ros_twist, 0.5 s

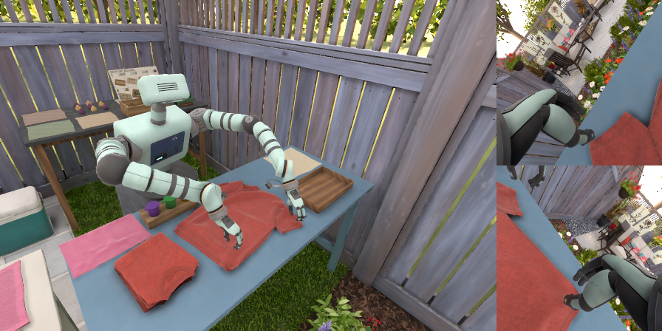R 654 -140 78, -1 0 -100, 100 1 -1, 27, tips 13 20 105, 18 59 105, 4 59 106. L 769 121 78, 9 3 -100, -92 38 -7, 27, tips 13 -19 104, 18 -59 105, 3 -59 105. Base. Camera 1033 -602 775, -49 69 -53, 80 60 4

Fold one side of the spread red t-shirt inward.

right_twist: {linear: {x: 0.080, y: -0.073, z: -0.089}, angular: {x: 0.00, y: 0.00, z: -0.08}}
right_gripper: {position: 0.027}
right_thumb: {thumb_x: 0.000, thumb_y: 0.000, thumb_z: 0.000}
right_index: {index_x: 0.000, index_y: 0.000, index_z: 0.000}
right_middle: {middle_x: 0.000, middle_y: 0.000, middle_z: 0.000}
left_twist: {linear: {x: -0.002, y: 0.007, z: -0.088}, angular: {x: -0.07, y: 0.16, z: 0.13}}
left_gripper: {position: 0.027}
left_thumb: {thumb_x: 0.000, thumb_y: 0.000, thumb_z: 0.000}
left_index: {index_x: 0.000, index_y: 0.000, index_z: 0.000}
left_middle: {middle_x: 0.000, middle_y: 0.000, middle_z: 0.000}
cmd_vel: {linear: {x: 0.000, y: 0.000}, angular: {z: 0.000}}
